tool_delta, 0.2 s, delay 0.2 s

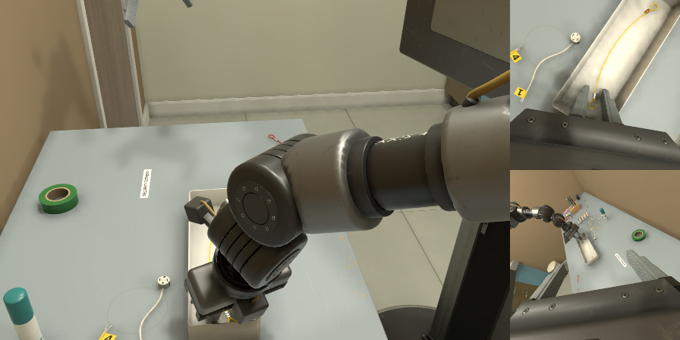R -172 259 905, 0 45 -89, -92 36 18, 110. L -39 511 450, -20 90 38, 89 0 46, 22. Camera 532, 0 55 83, 100 0 0

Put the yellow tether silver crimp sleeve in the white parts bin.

R500500500 L505500484
